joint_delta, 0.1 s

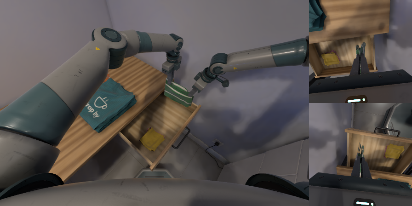R joints 101 44 -126 111 -98 47 -162, 595 -221 952, 17 19 -97, -76 65 0, 5. L joints 89 -8 -115 48 109 -72 103, 699 -103 947, -4 -2 -100, 76 -65 -2, 3. Torso joints 813. Base. Head 0 55. Camera 130 -2 1527, 57 0 -82, 0 -100 0

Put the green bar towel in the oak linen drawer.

R505500498502503502501495 L503499498499503500499497 T472 B500500500
